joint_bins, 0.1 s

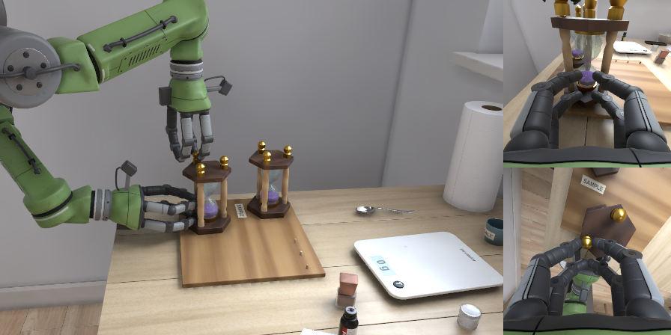R joints -40 0 70 34 132 131 -120, 441 110 159, 0 0 -100, 39 -92 0, 12, tips 18 -14 146, 18 14 146, -18 6 146, -18 -5 146. L joints -51 -18 -9 95 69 66 2, 437 85 49, 98 11 -17, 11 -99 1, 13, tips 18 15 146, 18 -15 146, -18 -15 147, -18 15 147. Torso joints 725. Base. Camera 414 -733 506, 16 90 -41, 99 -16 4

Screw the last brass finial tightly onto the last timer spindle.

128 128 128 128 128 128 128 0 128 128 128 128 128 128 128 128 128 128 128 128 128 128 128 128 128 128 128 28 128 128 128 128 128 128 128 128 128 128 128 128 128 128 128 128
